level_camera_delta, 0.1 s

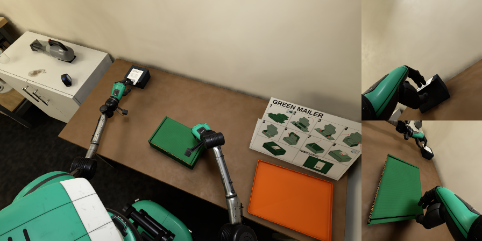R 24 889 380, 8 100 2, -47 2 88, 21, tips 15 29 124, 21 65 125, 4 65 125, -12 65 122, -28 67 110. L -376 952 777, 32 58 75, -23 82 -53, 21, tips 15 -29 124, 24 -65 125, 6 -66 125, -10 -40 66, -22 -39 59. Base. Camera 1027, -6 87 48, 100 7 0

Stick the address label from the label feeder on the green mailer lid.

R500500500500500500499t500500500i500500500m500500500r500500500l500500500 L507500519500500500496t500496499i500503499m500503499r500500499l501500501 B500500500
